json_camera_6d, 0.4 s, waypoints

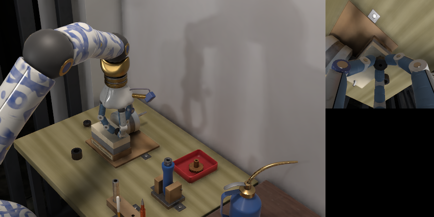R -121 58 1473, 0 84 55, -63 42 -65, 18, tips 0 -16 146, 16 9 146, -14 8 146. Base. Camera 950, 0 -84 -55
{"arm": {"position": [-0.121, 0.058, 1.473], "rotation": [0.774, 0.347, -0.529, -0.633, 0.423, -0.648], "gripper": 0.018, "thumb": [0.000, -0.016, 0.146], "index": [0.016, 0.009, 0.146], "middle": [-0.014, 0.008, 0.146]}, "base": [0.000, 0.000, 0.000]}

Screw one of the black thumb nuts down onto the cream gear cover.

{"arm": {"position": [-0.121, 0.061, 1.475], "rotation": [0.649, 0.418, -0.636, -0.761, 0.354, -0.544], "gripper": 0.003, "thumb": [0.000, -0.003, 0.139], "index": [-0.002, -0.001, 0.136], "middle": [0.003, -0.002, 0.136]}, "base": [0.000, 0.000, 0.000]}
